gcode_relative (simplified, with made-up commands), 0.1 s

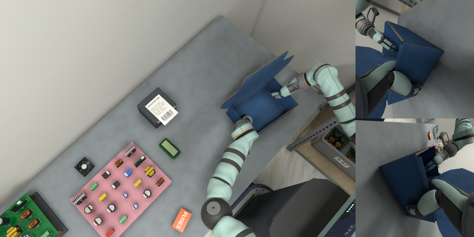R 470 -339 36, 45 -9 -89, 16 99 -2, 16, tips 13 27 103, 18 56 105, 3 55 105. L 495 -118 22, 48 8 -88, 4 99 12, 6, tips 13 -33 102, 18 -50 105, 4 -51 104. Base. Camera 393 304 1096, 25 -23 -94, -69 -73 0

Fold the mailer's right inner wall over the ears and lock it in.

T1 G91 G1 X0.1 Y-0.9 Z-2.4 A0.0 B0.0 C0.0 S0.0
T1 M100 (thumb) 0.0 2.1 -0.9
T1 M100 (index) -0.6 -1.9 -0.7
T1 M100 (middle) -0.1 -1.8 -0.7
T2 G91 G1 X0.0 Y0.0 Z0.0 A0.0 B0.0 C0.0 S0.0
